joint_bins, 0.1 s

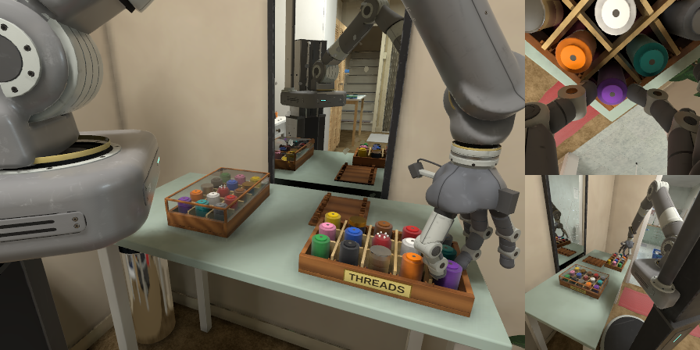R joints 1 44 -7 100 0 41 -31, 629 -60 75, 4 1 -100, 99 11 4, 31, tips 0 -29 175, 30 95 176, 0 26 178, -30 95 176. Torso joints 786. Base. Camera 222 -392 375, 23 92 -32, 97 -24 -1

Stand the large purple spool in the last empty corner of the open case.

128 128 128 128 128 128 128 62 128 126 128 128 128 128 128 130 128 128 128 128 128 128 128 128
